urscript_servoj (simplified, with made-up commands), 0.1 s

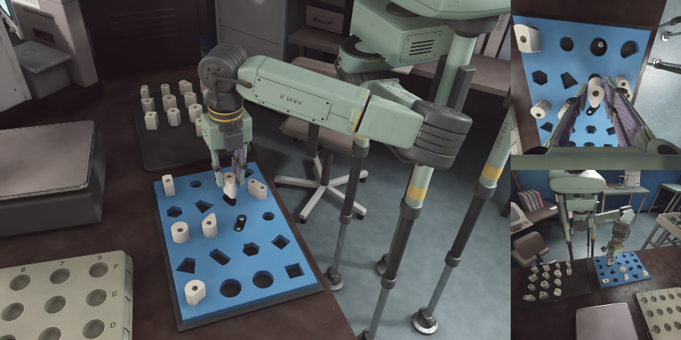R joints -83 105 71 117 67 99 46, 598 138 83, 0 -2 -100, -100 -9 0, 26. Torso joints 603. Base. Camera 753 801 659, -23 -73 -64, -95 31 0
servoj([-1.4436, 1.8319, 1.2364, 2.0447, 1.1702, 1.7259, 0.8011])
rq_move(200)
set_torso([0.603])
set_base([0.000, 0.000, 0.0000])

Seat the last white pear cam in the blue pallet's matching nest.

servoj([-1.4460, 1.8198, 1.2580, 2.0680, 1.1962, 1.7082, 0.7912])
rq_move(214)
